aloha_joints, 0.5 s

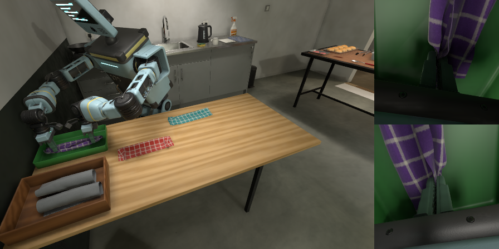R joints 102 1 -92 47 -95 77 -100, 611 -6 26, 0 8 -100, 55 84 7, 3. L joints 102 29 -97 107 -109 81 48, 453 100 23, 7 2 -100, -54 -84 -6, 5. Torso joints 425. Base. Camera 760 1011 681, -65 -49 -59, -58 82 -4
[1.781, 0.505, -1.699, 1.862, -1.901, 1.418, 0.831, 0.04, 1.789, 0.010, -1.599, 0.823, -1.652, 1.342, -1.748, 0.03, 0.425, 0.000, 0.000, 0.000]

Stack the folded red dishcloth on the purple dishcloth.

[1.805, 0.522, -1.719, 1.856, -1.890, 1.402, 0.811, 0.34, 1.791, -0.046, -1.593, 0.725, -1.645, 1.342, -1.791, 0.34, 0.424, 0.000, 0.000, 0.000]
